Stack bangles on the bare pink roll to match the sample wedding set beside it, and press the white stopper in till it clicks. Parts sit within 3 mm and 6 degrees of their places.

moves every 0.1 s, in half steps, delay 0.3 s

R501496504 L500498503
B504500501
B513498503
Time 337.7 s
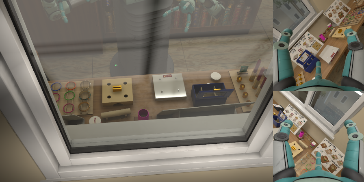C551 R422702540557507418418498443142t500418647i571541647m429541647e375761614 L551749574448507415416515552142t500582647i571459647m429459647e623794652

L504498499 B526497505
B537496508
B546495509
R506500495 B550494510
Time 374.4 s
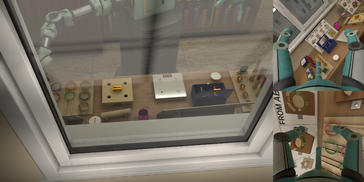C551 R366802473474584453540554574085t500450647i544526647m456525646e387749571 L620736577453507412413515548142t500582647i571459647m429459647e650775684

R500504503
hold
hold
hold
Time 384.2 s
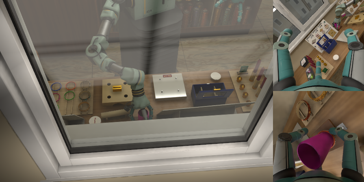C551 R503811451516584449474554580069t500456647i536521647m464521647e443768530 L620736577453507412413515548142t500582647i571459647m429459647e650775684

Ri499504499m501504499
Ri500503500m500504500
Ri502503500m499503500
Ri503502500m498503500
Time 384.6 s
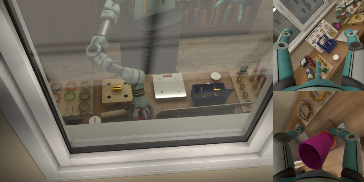C551 R504811451516584449474554580078t500449647i537525646m463525646e443768530 L620736577453507412413515548142t500582647i571459647m429459647e650775684

Ri504501500m497502500
Ri505499501m494498501
Ri505498501
R498494501
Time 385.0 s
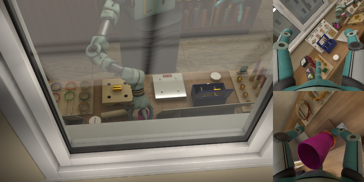C551 R503811451516584449474554580082t500449647i539528646m462529646e443768530 L620736577453507412413515548142t500582647i571459647m429459647e650776684

R498478501m498499500
R500456503
R500422503
R497398503
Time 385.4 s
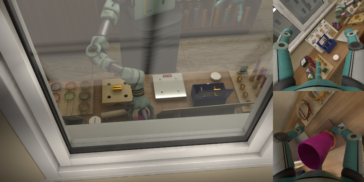C551 R503811451516584449474554580086t500449647i544526647m456526647e443768530 L620736577453507412413515548142t500582647i571459647m429459647e650776684

R484386506
R469396513500502500500
R438432526500504500500
R409470538500508500500
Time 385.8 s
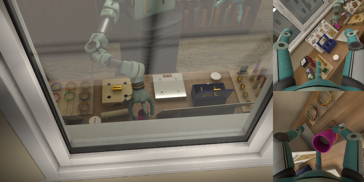C551 R503794451517584448474554580086t500449647i544526647m455526647e442758528 L620736577453507412413515548142t500582647i571459647m429459647e650775684

R390496544500512500500
R387506547502514499500
R390510550503514500500
R391512551503514500500
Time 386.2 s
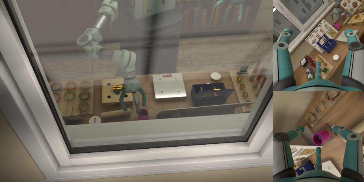C551 R491785456515584448477554581087t500449647i544526647m455526647e433754531 L620736577453507412413515548142t500582647i571459647m429459647e650776684

R393510550501516502500
R390510550500518500500
R390510550502518499500
R390510550502518499500
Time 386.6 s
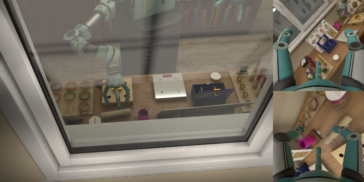C551 R470788465510584447485554583087t500449647i544526647m455526647e415755541 L620736577453507412413515548142t500582647i571459647m429459647e650776684

R393510550503518500500
R393510550503520500500
R393510550503520500500
R393510550501520502500
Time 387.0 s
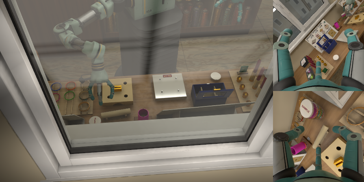C551 R449790474504584447495554584087t500449647i544526647m455526647e400753553 L620736577453507412413515548142t500582647i571459647m429459647e650776684

R393510550501520502500
R393510550502520499500
R391510548502520499500
R391512551502520499500
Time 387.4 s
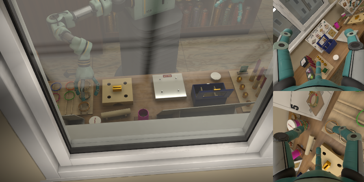C551 R426793483495585448507552585087t500449647i544526647m455526647e387748571 L620736577453507412413515548142t500582647i571459647m429459647e650775684

R393510550501520502500
R393510550501518502500
R391510548500516500500
R390510550500516500500
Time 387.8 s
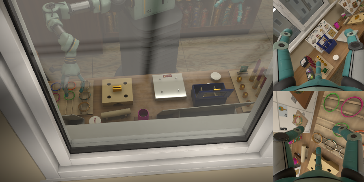C551 R407795491490586449518552584087t500449647i544526647m455526647e382743582 L620736577453507412413515548142t500582647i571459647m429459647e650775684

R391510551500516500500e490486556
R393510550503514500500e492492552
R393510550502512499500e493494548
R394512549500510500500e494500542
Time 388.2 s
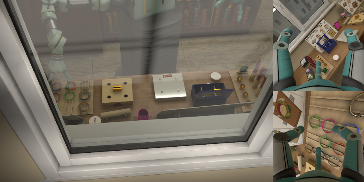C551 R384798501484586451527552581087t500449647i544526647m455526647e378737598 L620736577453507412413515548142t500582647i571459647m429459647e650775684

R406520544500508500500
R425528535
R454530523
R479526513
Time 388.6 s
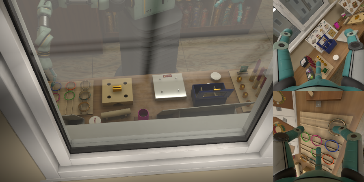C551 R366800509481586453533551580087t500449647i544526647m455526647e377736605 L620736577453507412413515548142t500582647i571459647m429459647e650775684

R495514504
hold
hold
hold
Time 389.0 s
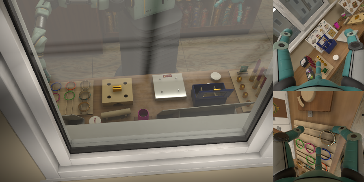C551 R358806512481586453534551579087t500449647i544526647m455526647e377738608 L620736577453507412413515548142t500582647i571459647m429459647e650775683

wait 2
R503496503
hold
R501496502
hold
R501498502
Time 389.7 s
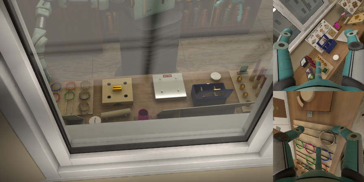C551 R358806512480586453534551579087t500449647i544526647m455526647e377738607 L620736577453507412413515548142t500582647i571459647m429459647e650775684

hold
R501498502
R503506500t500505499i494496499m507496499
R506516498t500502500i499499500m501499500
R506528498t500507499i491495499m509495499
R503532497t500499500i502501500m498501500
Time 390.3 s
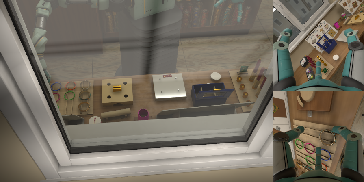C551 R358806512480586453534551579086t500449647i544526647m456526647e377738607 L620736577453507412413515548142t500582647i571459647m429459647e650775684

R501528502
R501520502
hold
hold
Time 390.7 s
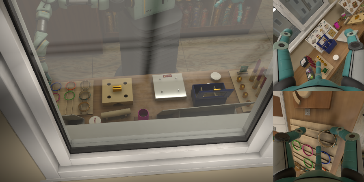C551 R359813511480586453534551579079t500452646i541524646m459524646e377739605 L620736577453507412413515548142t500582647i571459647m429459647e650775684

hold
Rt500504500i496498500m504498500
Rt500505500m504497500
Rt500505500i496497500m504497500
Rt500505500i496497500m504497500
Rt500508499i490494499m510495499
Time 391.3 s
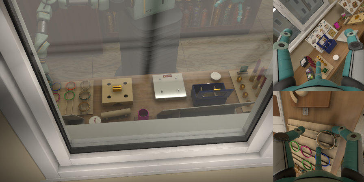C551 R359814511480586453534551579079t500452646i541524646m459524646e377740605 L620736577453507412413515548142t500582647i571459647m429459647e650775684

Rt500519496i476487493m524487493
R500494503t500527491i465481485m535481485
R500478503t500494501i499503500m501503500
R504456499i500508501
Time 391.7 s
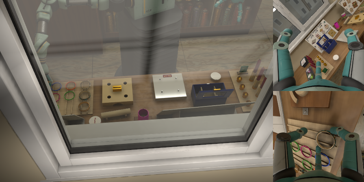C551 R359814511480586453534551579067t500461646i537520646m463520646e377740605 L620736577453507412413515548142t500582647i571459647m429459647e650775684

R529438488i500512502m500512502
R559432476m501507501
R586446466500496500500i497504501m502504501e503498476
R603464457500494500500i497502500
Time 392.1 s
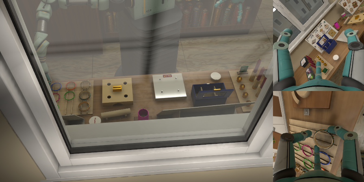C551 R359809511480586453534551579066t500462646i538520646m462519646e377738606 L620736577453507412413515548142t500582647i571459647m429459647e650775684

R610478453500490500500i496500500m503500500
R612480452500488500500i496498499m504498499
R610482453498484501500i496497499
R611482455500482500500i496497499m504497499
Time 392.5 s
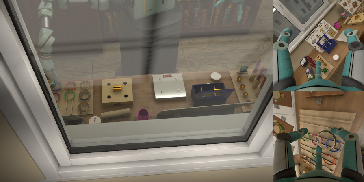C551 R376800504482586453532551580072t500458646i538525647m462525648e378738599 L620736577453507412413515548142t500582647i571459647m429459647e650775684

R611482455500482500500i496497499m504497499
R613482453500480500500m505497499
R612482452500480500500i495498499
R610482453500478500500i495498499
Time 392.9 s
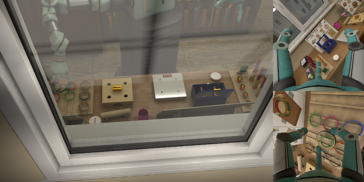C551 R394798496485586451524551583071t500458646i538523647m462523647e380739591 L620736577453507412413515548142t500582647i571459647m429459647e650775684

R610482453499478498500m506498499
R610480453499476498500
R610480453500476500500i494498499
R611482455500476500500m507498499
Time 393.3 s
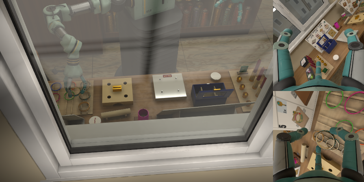C551 R416795487492586450513550585070t500458646i537521647m462522647e384745577 L620736577453507412413515548142t500582647i571459647m429459647e650775684

R612482452500478500500e560522417
R610482453497478500500i494499500e567514419
R610480453497478500500i493499500m507498500e570514425
R611480455500478500500e575514428
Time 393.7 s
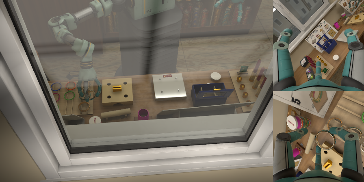C551 R437792478500586450500550586069t500458646i537521646m462521646e393752562 L620736577453507412413515548142t500582647i571459647m429459647e650775684

R610482453500480500500e582506427
R612482452500482500500m508499499e588500430
R610482453499484498500i492499499e592500435
R611480455499484498500
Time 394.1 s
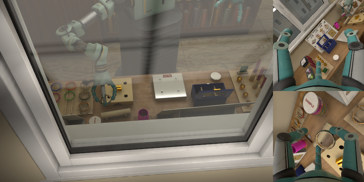C551 R461789468508586450486550585069t500458646i538521647m463520647e410755544 L620736577453507412413515548142t500582647i571459647m429459647e650775684

R611484455497486500500
R610488456498490501500
R601494461i491499498m509499498
R586500468
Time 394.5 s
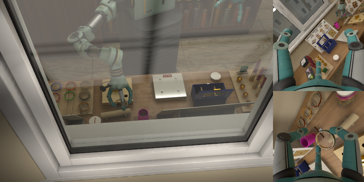C551 R480786460513586451478550584068t500458646i537521647m463520647e423754536 L620736577453507412413515548142t500582647i571459647m429459647e650775684

R557510480m509500498
R531514490
R507510496i490499498
hold
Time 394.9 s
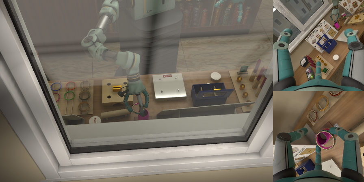C551 R501786452515587452474550583068t500458646i537521647m463520647e444753527 L620736577453507412413515548142t500582647i571459647m429459647e650775684

hold
Rm510499499
Ri490500499
hold
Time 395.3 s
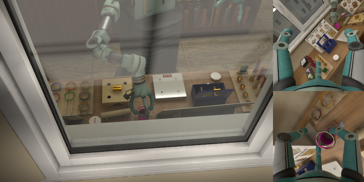C551 R504788451515586452474551582068t500458646i537521646m463521647e446754527 L620736577453507412413515548142t500582647i571459647m429459647e650776684

hold
Rm511498498
hold
R497498503i490498498
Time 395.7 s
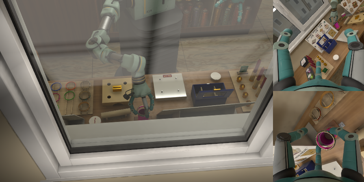C551 R504788451515586452474551582069t500458646i537522647m463521647e445754527 L620736577453507412413515548142t500582647i571459647m429459647e650776684

Rm512498498
hold
Ri489497498
hold
hold
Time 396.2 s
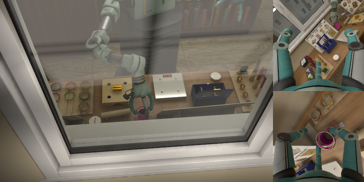C551 R504788451515586452474551582069t500458646i537522646m463521647e445754527 L620736577453507412413515548142t500582647i571459647m429459647e650776684

R498506501m512498498
R499514498
R499522498
R498526501i488497498m513498498
R498542501
R497558503
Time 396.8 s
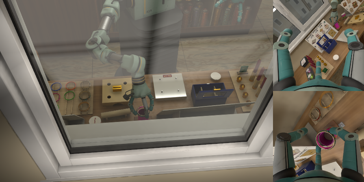C551 R504789451515586452474551582069t500458646i537521646m463521647e445755527 L620736577453507412413515548142t500582647i571459647m429459647e650776684

R498568501
R498566501i487497499
R498554501
R498536501
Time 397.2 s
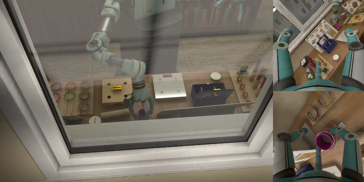C551 R504797451515586452474551582068t500458646i537521646m463521647e445759528 L620736577453507412413515548142t500582647i571459647m429459647e650776684

R498516501i487498498
hold
Ri486498497
R498498501m513498498
